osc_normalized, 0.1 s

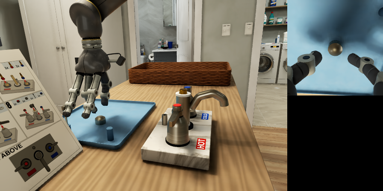R 740 36 916, 0 0 -100, -14 99 0, 47, tips 0 -37 176, 30 122 159, 0 34 178, -30 122 159. Base. Camera 327 537 1117, 43 -86 -28, -90 -43 -5

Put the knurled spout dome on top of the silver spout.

[0.004, 0.004, -0.026, -0.005, -0.003, 0.005, 0.39, 0.000, 0.000, 0.000, 0.000, 0.000, 0.000, 0.000, 0.000, 0.000, 0.000, 0.000, 0.000, 0.000, 0.000, 0.000]
